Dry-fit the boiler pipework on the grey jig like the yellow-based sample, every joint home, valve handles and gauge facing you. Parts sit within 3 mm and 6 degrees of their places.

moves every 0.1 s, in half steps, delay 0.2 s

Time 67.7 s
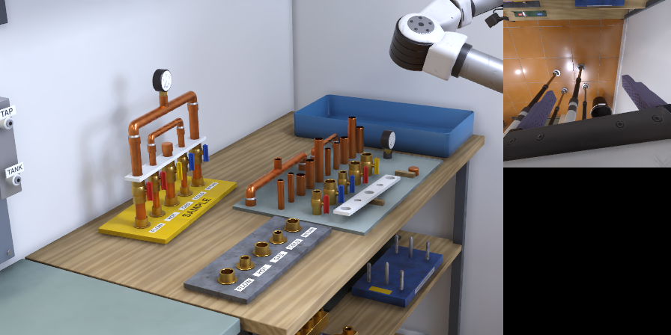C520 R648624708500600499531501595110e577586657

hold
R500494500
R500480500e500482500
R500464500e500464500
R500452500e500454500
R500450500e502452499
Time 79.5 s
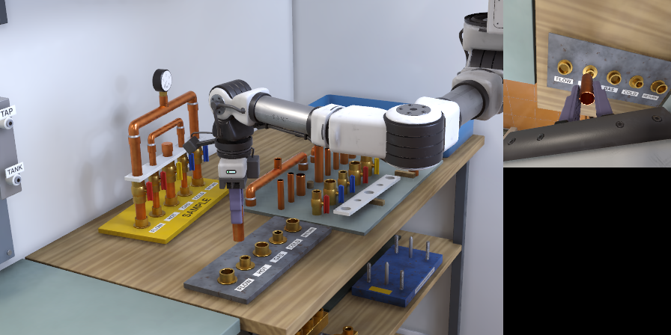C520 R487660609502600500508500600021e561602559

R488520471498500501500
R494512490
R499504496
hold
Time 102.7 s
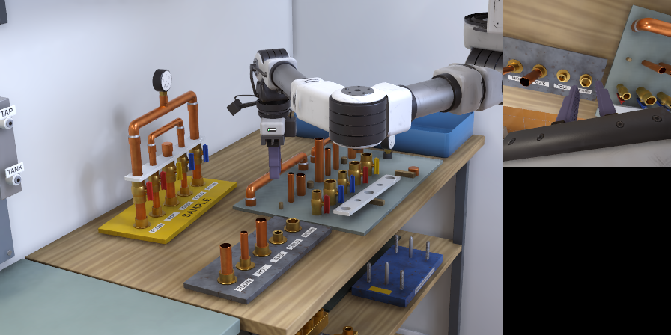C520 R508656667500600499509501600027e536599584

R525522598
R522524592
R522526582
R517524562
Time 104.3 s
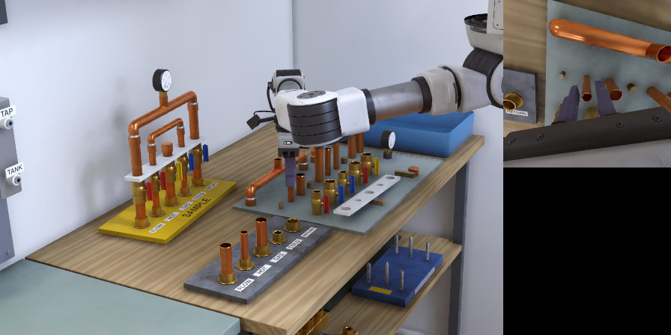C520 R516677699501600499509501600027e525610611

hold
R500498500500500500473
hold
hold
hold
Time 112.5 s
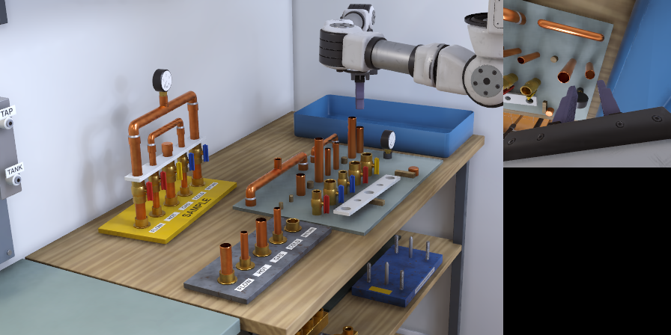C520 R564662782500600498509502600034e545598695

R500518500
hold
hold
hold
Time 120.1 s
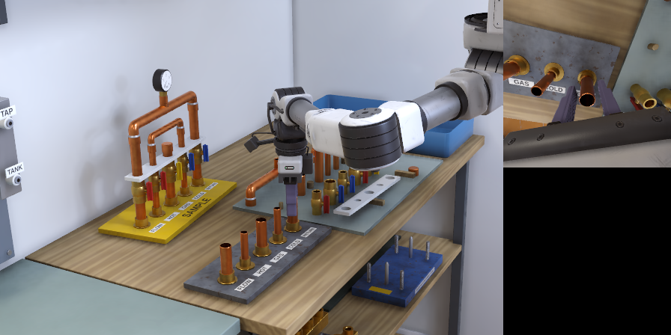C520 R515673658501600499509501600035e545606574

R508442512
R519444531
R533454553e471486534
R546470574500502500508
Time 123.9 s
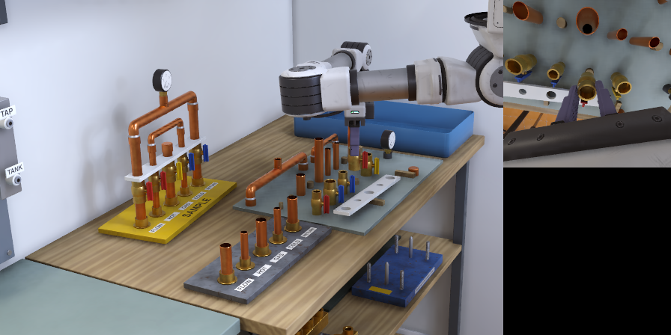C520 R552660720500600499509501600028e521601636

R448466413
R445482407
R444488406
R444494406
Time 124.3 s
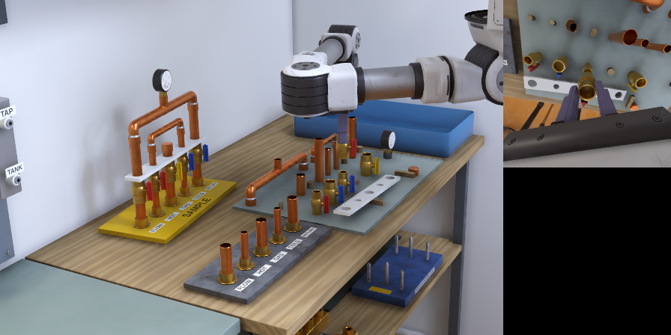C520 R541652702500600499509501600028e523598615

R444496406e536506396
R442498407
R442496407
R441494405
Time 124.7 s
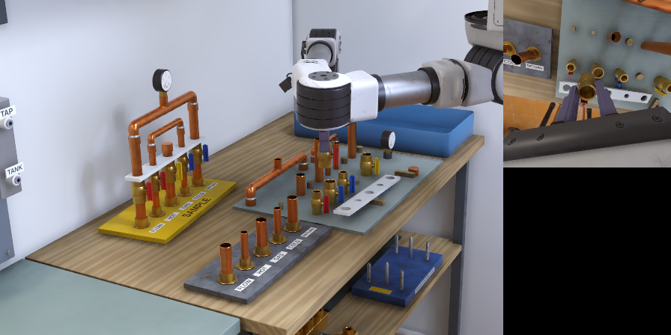C520 R530651682500600499510501600028e531599592

R442498404
R444498406
R442498407
R442496407
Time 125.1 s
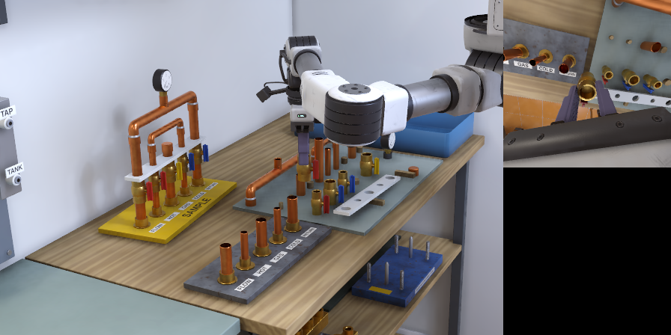C520 R519651663501600499509501600028e543599575

R444496406
R442496404
R441498405
R442498407e534508472
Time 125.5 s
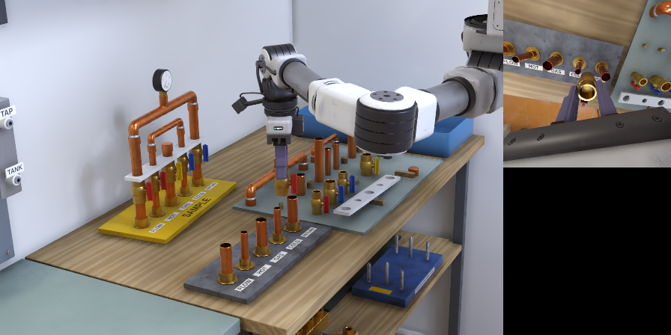C520 R507650643501600499510500600028e553598565

R442496407
R442498404500498500500
R444500406
R446502411
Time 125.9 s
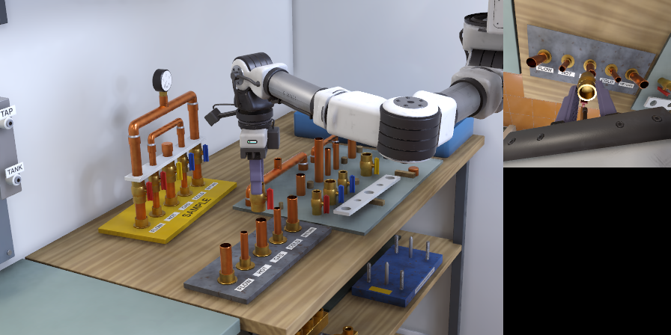C520 R494650620502600500509500600028e559599560

R451504420498500501500
R465510442
R481516469
R494512490
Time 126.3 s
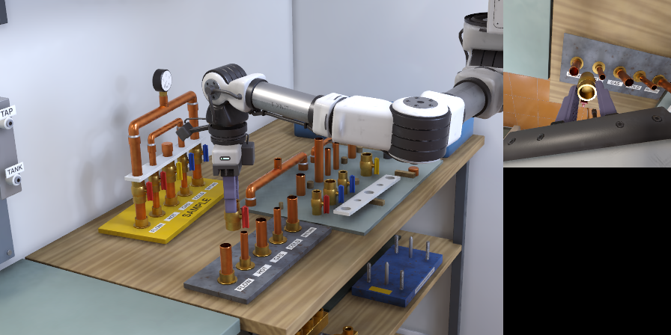C520 R485651604502600500509500600028e561599559

hold
hold
R498508501
R498516501498502501500
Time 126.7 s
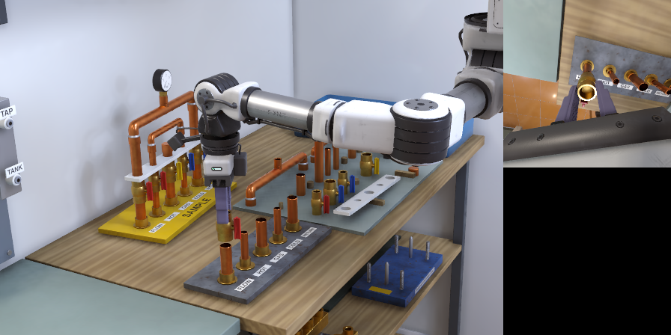C520 R483653602501600500509500600028e561600559

R500518500
R500514500
R500514500
R501514502
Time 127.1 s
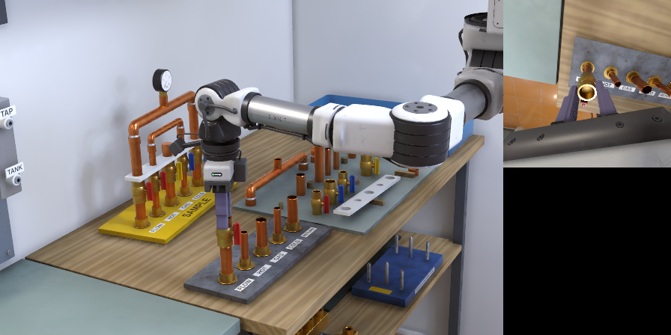C520 R483657602501600499510501600028e561601559

R500518500
R500518500
R500512500
hold
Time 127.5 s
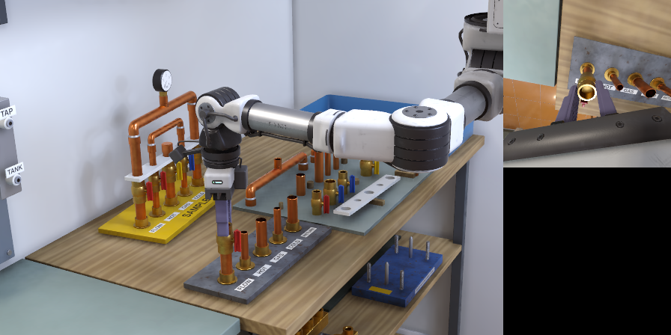C520 R483660602501600499510501600028e561603559

hold
R500506500500500497514
hold
hold
R501506502500500500500
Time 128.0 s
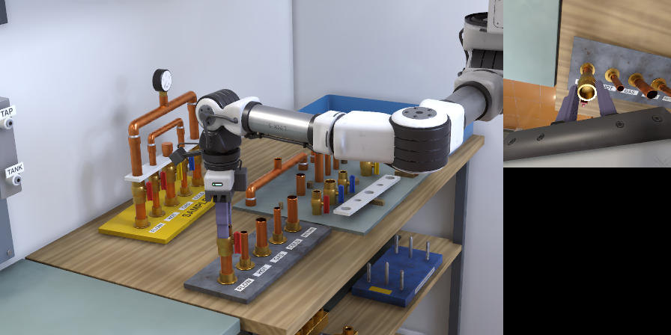C520 R483660602501600499510501600028e561603559

hold
hold
R502488499
R501466502
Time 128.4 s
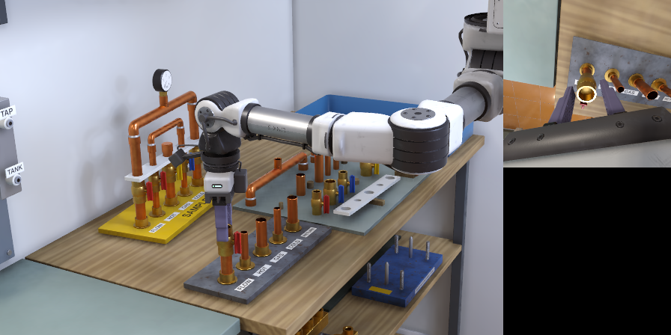C520 R483661602501600499510501600042e561603559

R508452512
R519450531e500486500
R533462553500500500494e496490501
R542480572
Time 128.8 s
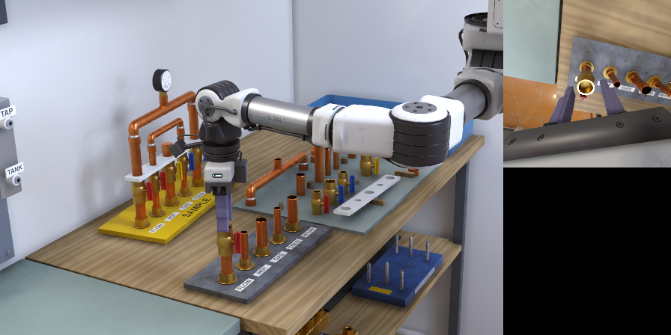C520 R484654604501600499510501600042e561600559

R550496584
R552502587
R554512586
R552518587
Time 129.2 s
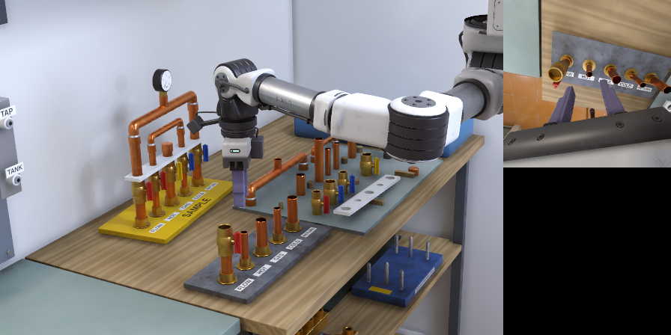C520 R495650622501600498510501600036e559599560

R552520587e473516521
R552520587e468522528
R552520587e465518530
R552520587502500499500
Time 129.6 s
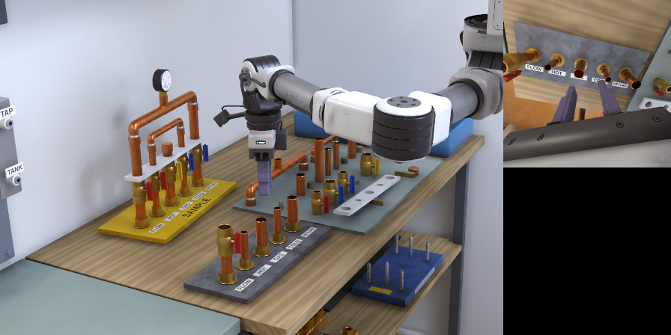C520 R504653638500600498510502600036e553602565

R551522586
R551520586
R553524584
R553526584
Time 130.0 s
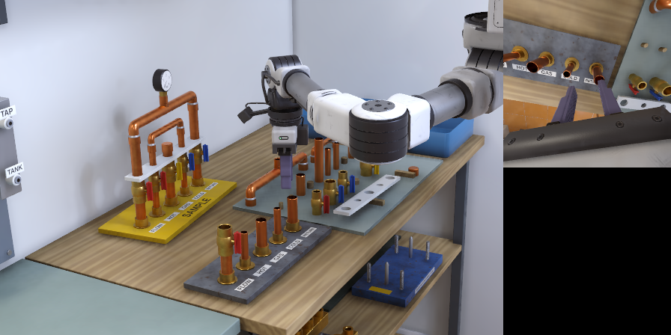C520 R517658659501600499509501600036e544604575

R549530580e459526560
R543536574
R533538556
R518538530
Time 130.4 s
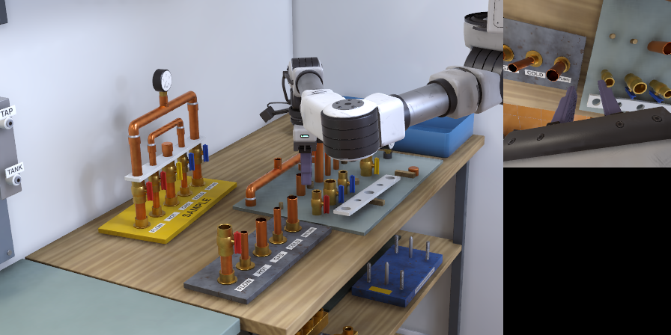C520 R526664675501600498509501600036e535608588

R506528510
hold
R500502500
R500500500
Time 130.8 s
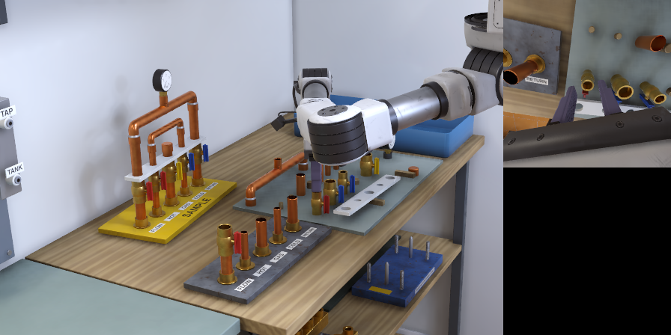C520 R529671681501600499509501600036e533611592

hold
R500510500
R500530500
R500534500501498502464
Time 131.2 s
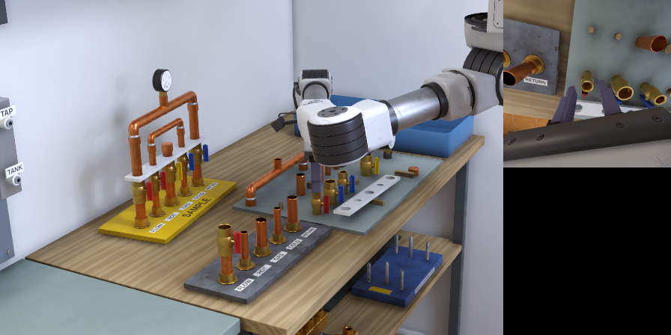C520 R529673681501600499510501600036e533611592

R500518500
R500504500500500500500
R500498500
hold
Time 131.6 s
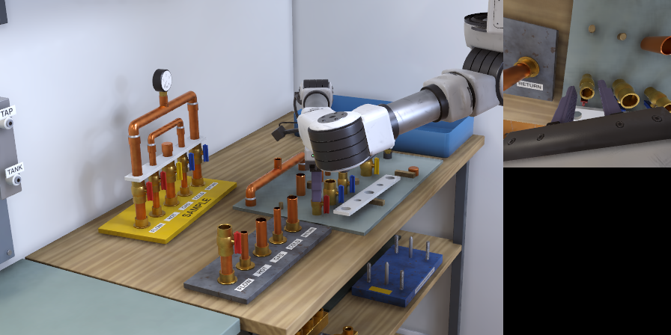C520 R529676681500600499509501600028e533613591

hold
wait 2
R500490500
R500472500
R497452497
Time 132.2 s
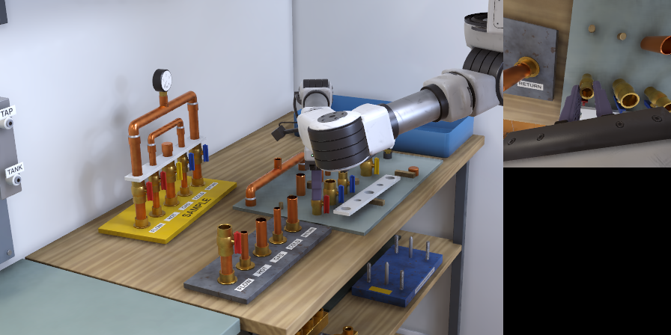C520 R529675681500600499509501600021e533613591

R495434491e501474492
R487426477
R476428457
R463438439
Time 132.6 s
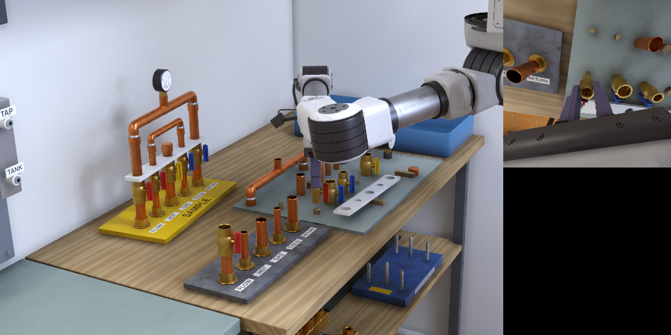C520 R528665679500600499509501600021e534607589

R454454426
R450468419
R448480413e548496439
R446488411
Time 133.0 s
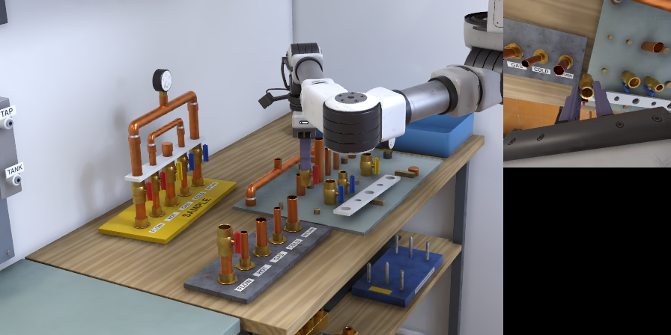C520 R519652663501600499509501600021e541601577

R446494411
R445494413
R446496411
R446496411
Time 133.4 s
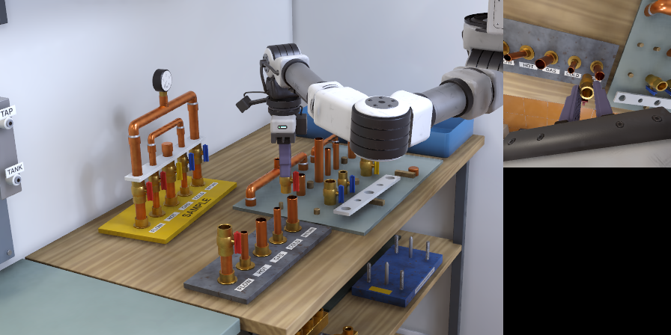C520 R509650646501600500509500600021e551601567

R446498411
R447500416
R451504420e519504486
R461508438e515512490
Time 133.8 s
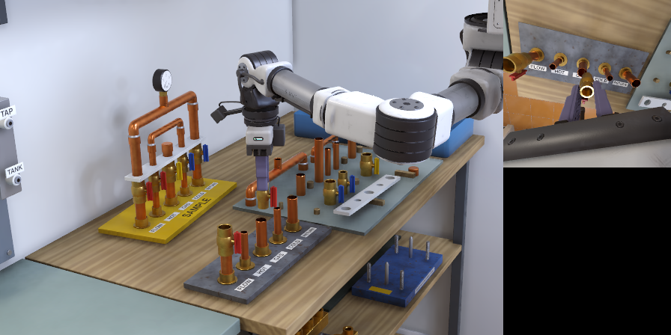C520 R498650627501600500509500600021e558600561

R478514463e510512494
R490514485e502502499
Re502502499
R500500500
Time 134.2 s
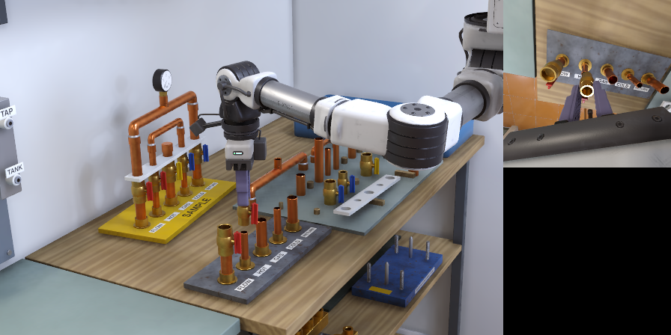C520 R491652616501600500509500600021e560602560

hold
hold
R500500500
hold
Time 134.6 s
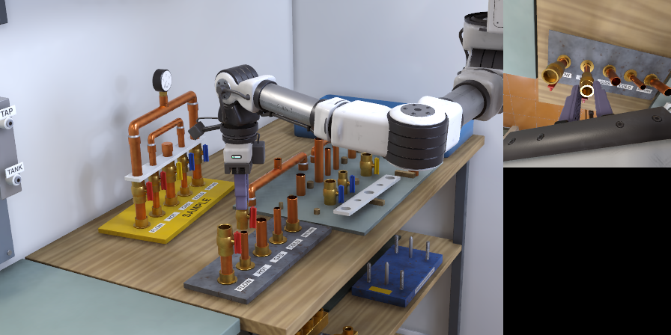C520 R491653616501600500509500600021e560602560

R500496500500500497500
R500496500500500494500
R500496500
hold
hold
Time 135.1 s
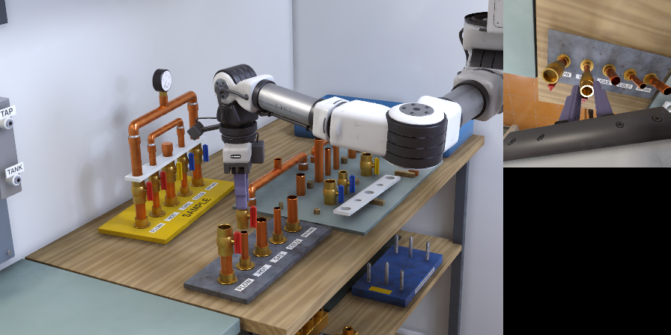C520 R491653615504600500509500600021e559602560

hold
R501506502
R501512502500500497500
R500514500
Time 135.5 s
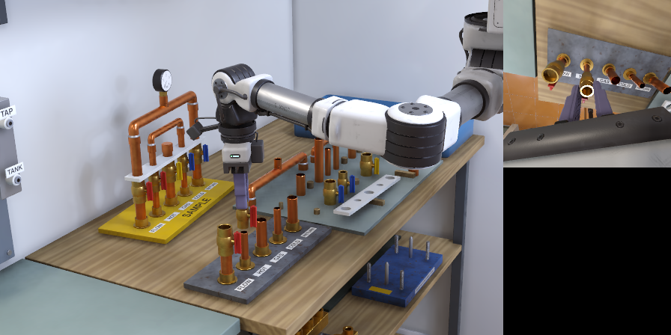C520 R491653616504600500509500600021e559602560

R498512501500500500500
R500514500
R500516500
R500518500
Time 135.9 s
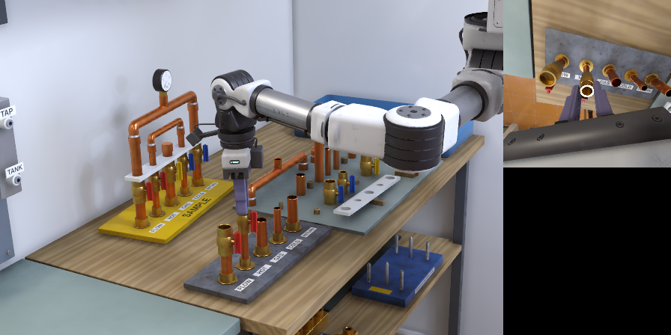C520 R491656616504600500509500600021e559603560

R500520500
hold
R500504500
hold
